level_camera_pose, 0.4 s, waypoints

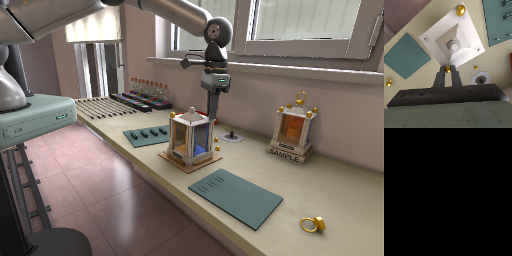R 67 163 601, 0 100 0, -23 0 97, 14. Base. Camera 1052, 2 33 94, 100 -5 0
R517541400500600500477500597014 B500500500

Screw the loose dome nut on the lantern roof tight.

R517541400500600500477500597029
